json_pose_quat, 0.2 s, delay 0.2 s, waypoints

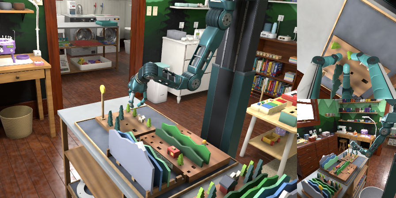R 468 -146 99, 0 -20 -98, -1 98 -20, 27, tips 0 -22 152, 19 11 152, -18 11 153. Base. Camera 1149 875 645, -56 -74 -39, -81 58 6
{"arm": {"position": [0.468, -0.146, 0.099], "rotation": [0.000, -0.007, 0.995, -0.102], "gripper": 0.027, "thumb": [0.000, -0.022, 0.152], "index": [0.019, 0.011, 0.152], "middle": [-0.018, 0.011, 0.153]}, "base": [0.000, 0.000, 0.000]}

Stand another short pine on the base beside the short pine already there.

{"arm": {"position": [0.468, -0.146, 0.084], "rotation": [0.003, -0.002, 0.994, -0.105], "thumb": [0.000, -0.022, 0.153], "index": [0.019, 0.011, 0.153], "middle": [-0.019, 0.011, 0.153]}}
